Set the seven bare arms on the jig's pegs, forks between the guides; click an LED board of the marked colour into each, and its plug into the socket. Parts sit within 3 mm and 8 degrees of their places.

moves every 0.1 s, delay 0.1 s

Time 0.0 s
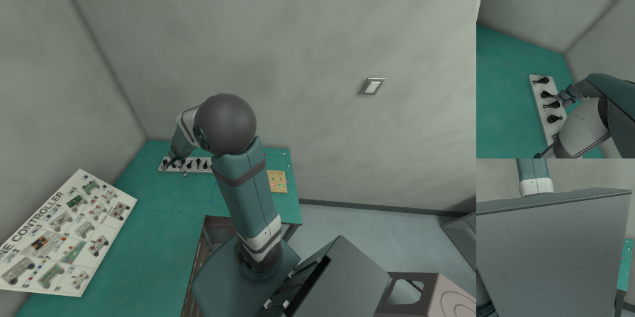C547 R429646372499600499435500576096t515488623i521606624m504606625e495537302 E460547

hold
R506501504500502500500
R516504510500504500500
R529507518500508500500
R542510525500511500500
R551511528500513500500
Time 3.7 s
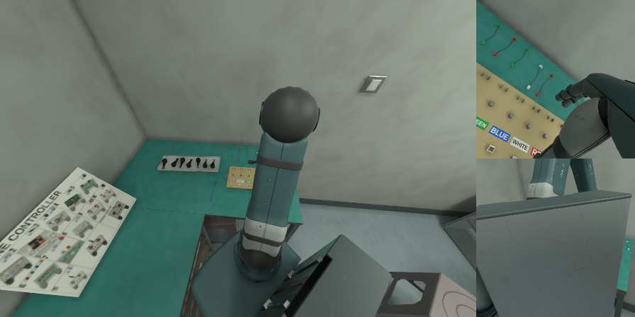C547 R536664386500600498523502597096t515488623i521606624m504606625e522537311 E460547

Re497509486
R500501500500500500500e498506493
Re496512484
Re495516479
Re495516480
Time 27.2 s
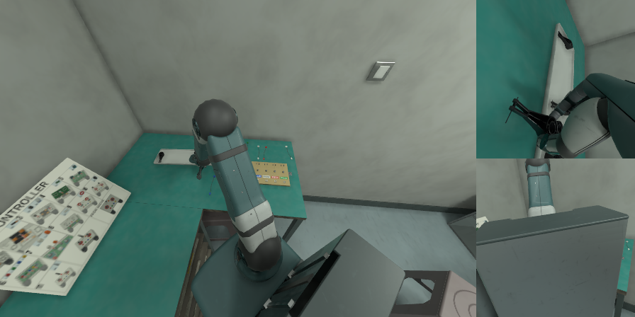C547 R447675399521590539413499549013t515526625i515567626m507543567e487552328 E460547

R501514500
hold
hold
hold
Rt500505499i501494499
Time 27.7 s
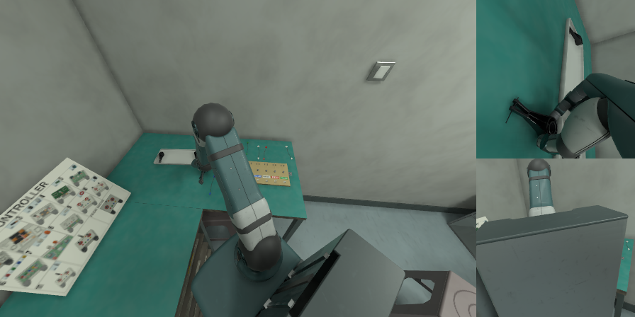C547 R448681399521590539413499549013t515526625i515567626m507543567e485555331 E460547

Rt500502500i500498500
Rt500499500i500501500
Rt500497500i500503500
Rt500495500i500505500
Rt500494499i500506499m500500502
Rt500497499i500504499m500500505
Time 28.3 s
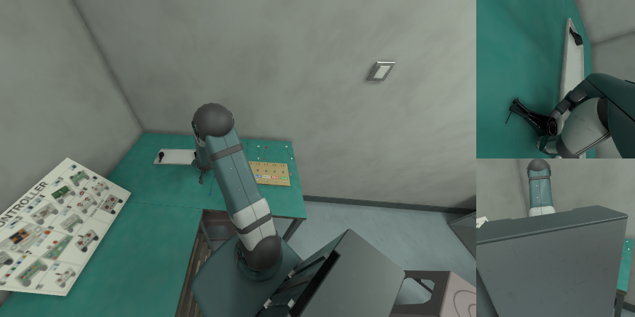C547 R448681399521590539413499549018t515523625i515570626m507543567e485555331 E460547

Ri500501500m500500506
Rt500501500i500499500m499500505
Ri500499500
Rm500500502
hold
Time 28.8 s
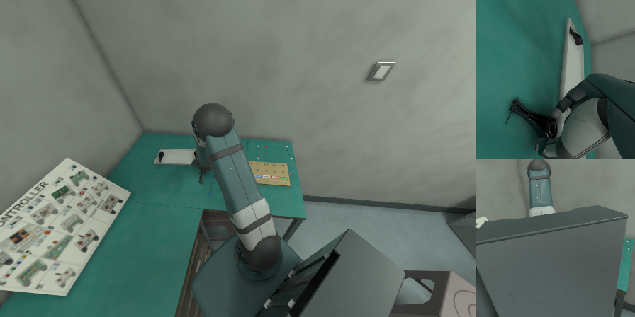C547 R448681399521590539413499549021t515521624i515573626m506543574e485555331 E460547

R500498500
R501490500
R500479501
R494469504
R486466510500498500500
R469475521500496499500
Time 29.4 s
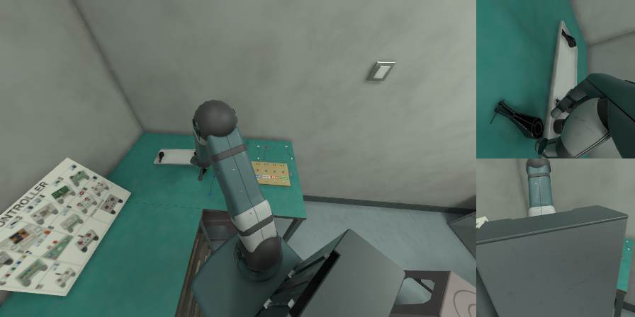C547 R447674400521590539413499549021t515521624i515573626m507543574e487551327 E460547

R453487530500494499500
R443494534501493500500
R440495532501493500500
R439495529501493500500
R437495527502493500500
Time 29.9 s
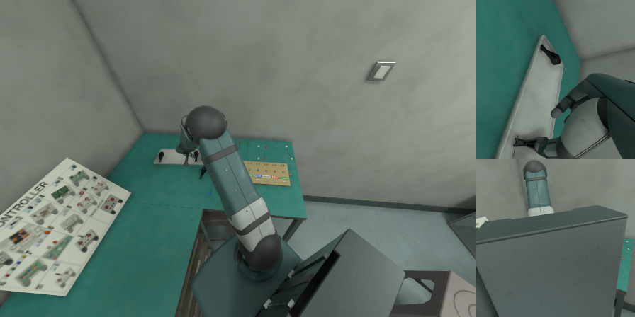C547 R420665415518589541408501539021t515521624i515573626m507543574e476561332 E460547

R436495524502493501500
R436495522501494501500
R436495519501494500500
R438496517502494500500
R449497512502495501500
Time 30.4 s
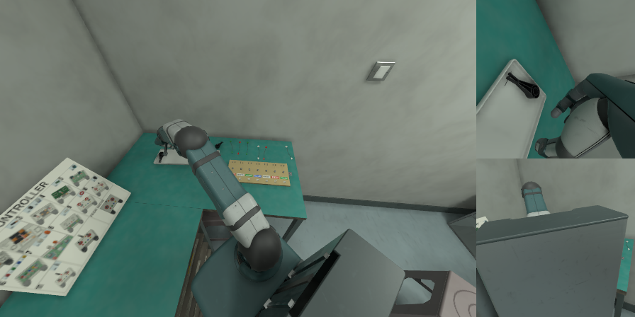C547 R390663427514589544404501530021t515521624i515573626m507543574e465579337 E460547

R462498507502496501500
R480499504
hold
hold
R500500499500500500500
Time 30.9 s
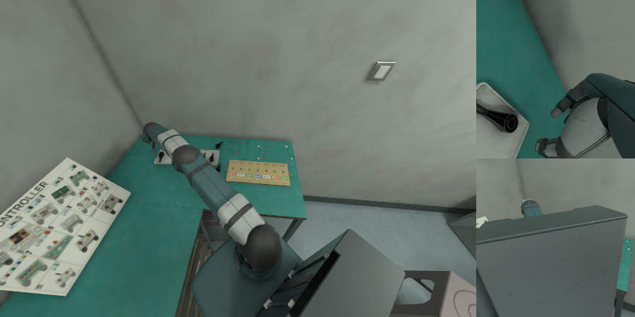C547 R374662430511588546403500524021t515521624i515573626m507543574e457597340 E460547

hold
hold
R501511498t500499500i500501500
R501523497
R501532496
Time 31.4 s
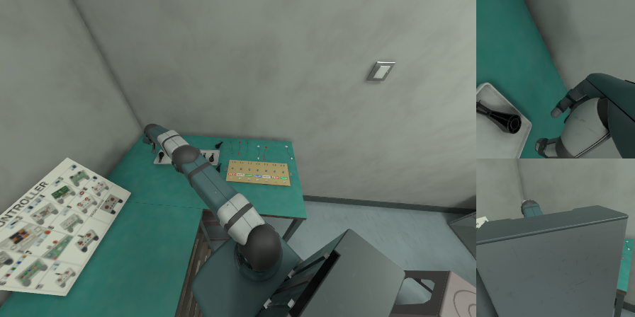C547 R374665430511588546403500524022t515521624i515573626m507543574e457598340 E460547

R502534496
R501528498
R501521499
R500511500
R500504500
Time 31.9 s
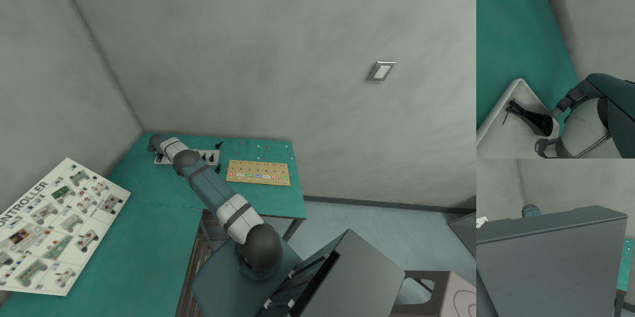C547 R375679428511588546403500524023t515520624i515573626m507543574e456603340 E460547

hold
hold
Rt500504500i500495500
hold
Rt500504500i500494500
R501500500t500504501i500494500
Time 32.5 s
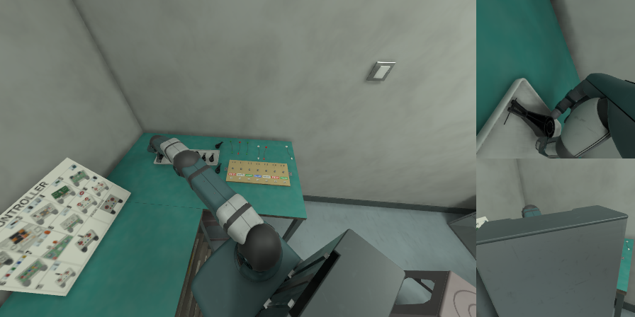C547 R375679429511588546403500524018t515523624i515570626m507543574e456604340 E460547

Rt500503500i500494500
Rt500501500i500499500
Rt500503499i500496499m500500499
Rt501505499i501494498m500500497
Rt501506499i501493498
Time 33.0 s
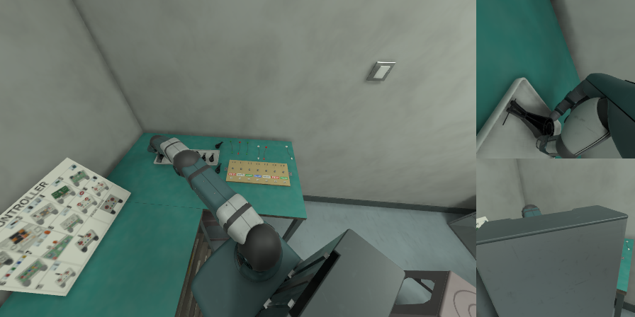C547 R375679429511588546403500524014t515525624i515566626m507543573e456604340 E460547

R501501499m500500497
R502501499t500506499m500500497
R503502499m500500497
R503502499m500500497
R503502500
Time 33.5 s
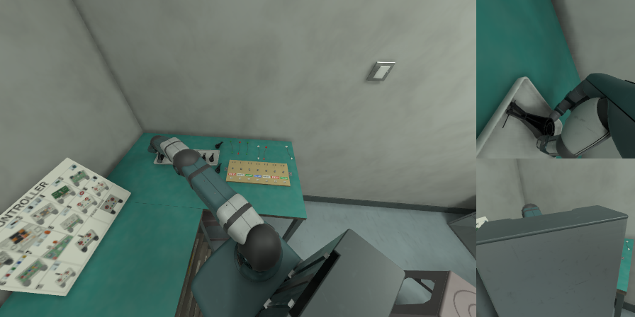C547 R376679428511588546403500524014t514525624i515565625m507543568e457602340 E460547

R502503500t502506499m500501498
hold
hold
R501490500
R504479498
R519476489500501500500
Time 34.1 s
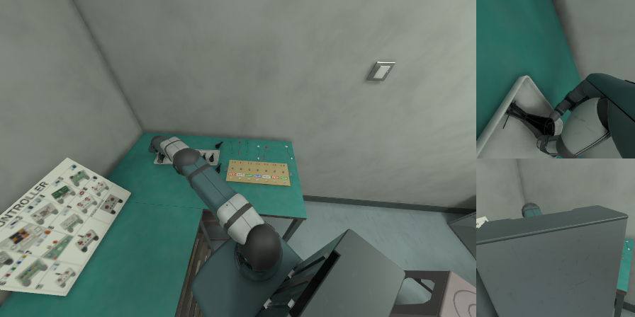C547 R377679428511588546403500524014t515525624i515565625m507544567e457600340 E460547

R535481478500502500500
R546489470500502500500
R551496467500502500500
R552500465499503500500
R552500465499503500500
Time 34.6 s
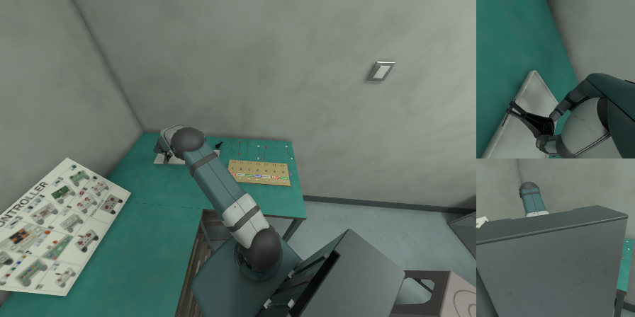C547 R394671417512588547404499526015t515525624i515565625m507544567e466573334 E460547

R551500464499502499500
R550500463499502499500
R549500462499503499500
R549500462
R548501461500503500500
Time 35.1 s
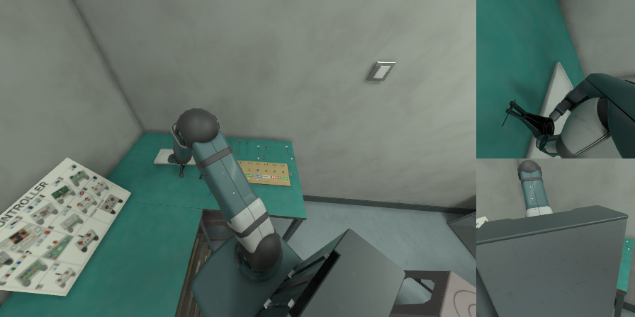C547 R421671397514588546405499531015t515525624i515565625m507544567e478555325 E460547

R547501460
R546502460499503499500
R541506463
R526517477
R511526492
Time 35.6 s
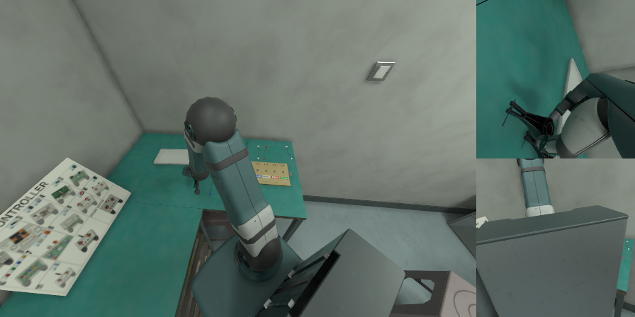C547 R446672375516588545406500535015t515525624i515565625m507544567e487545317 E460547

R503525500
R501517501
R501508500
R500504500
R500503500
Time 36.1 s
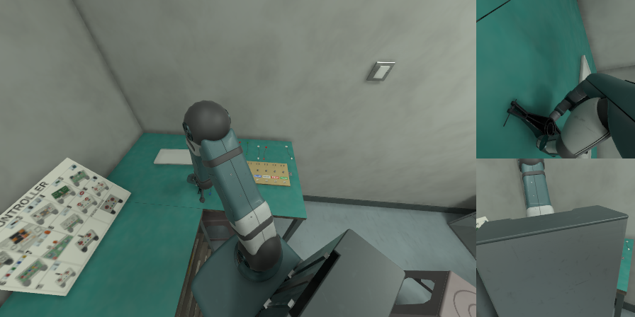C547 R447681375517588545406500535014t515525624i515565625m507544567e483549322 E460547

hold
R500500500500500500500
hold
hold
hold
R500500500
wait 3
Rt500506499i500495499
Rt500503500i500498500
Rt500499500i500501500
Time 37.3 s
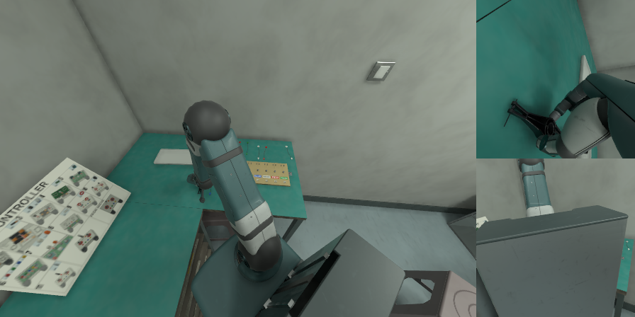C547 R447681374517588545406500535014t515525624i515566625m507544567e484549322 E460547

Rt500497500i500502500
Rt500495500i500504500
hold
Rt500499500i500504500m500500502
Rm500499505
Rm500499505
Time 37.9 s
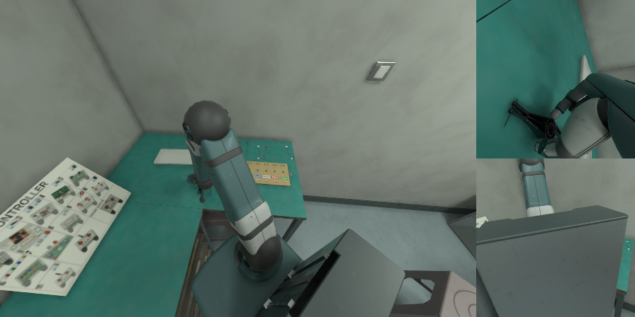C547 R447681374517588545406500535021t515520625i515570625m507544567e484549322 E460547

Rm499499505
hold
hold
Rm500501501
R500495500
R500487500
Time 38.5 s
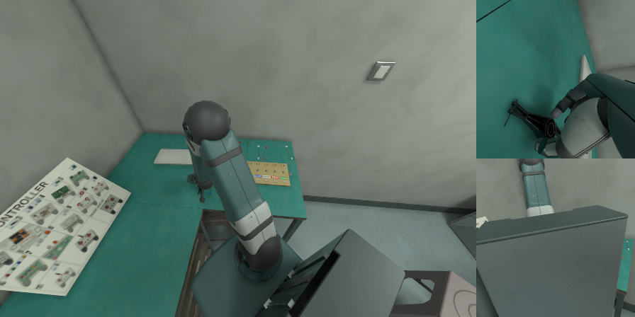C547 R447681374517588545406500535021t515521625i515572625m506543573e484549322 E460547

R500477500499501501500m500500501
R499469500
R496464498493508505500
R492463494483519511500
R489465492478526514500
